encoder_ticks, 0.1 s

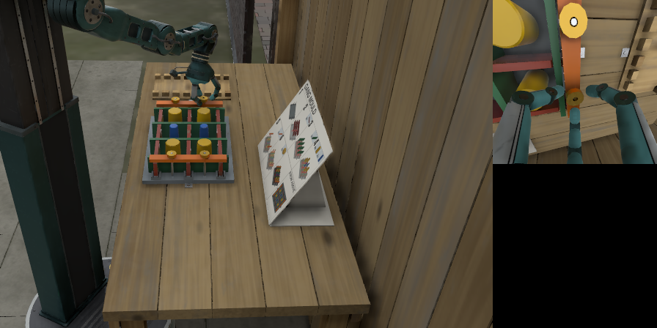R joints -84 53 30 -1 -109 -4, 133 535 109, 0 24 -97, 3 97 24, 41, tips 0 -29 152, 25 15 152, -25 14 152. Torso joints 758. Base. Camera 973 -993 1054, -32 75 -58, 90 42 5
1089,2654,2387,2032,808,2003,41,0,-29,152,25,15,152,-25,14,152,758,0,0,2048

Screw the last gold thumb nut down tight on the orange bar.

1081,2641,2416,1891,839,1667,41,0,-28,152,25,15,152,-24,14,152,758,0,0,2048
